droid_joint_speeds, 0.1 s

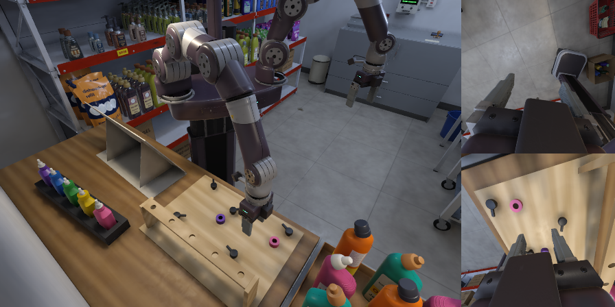R joints -14 52 28 70 0 31 -12, 498 -77 119, -2 -1 -100, 45 -89 0, 54. L joints 60 14 27 103 0 36 -60, 239 500 295, 0 0 -100, 0 -100 0, 94. Torso joints 904. Base. Camera 889 -309 762, -72 29 -64, 36 93 1

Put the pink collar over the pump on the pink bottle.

[-0.29, 0.68, -0.33, -0.69, 0.00, 0.36, -1.58, 0.43, 0.00, 0.00, 0.00, 0.00, 0.00, 0.00, 0.00, 0.00, 0.000, 0.000, 0.000, 0.00]
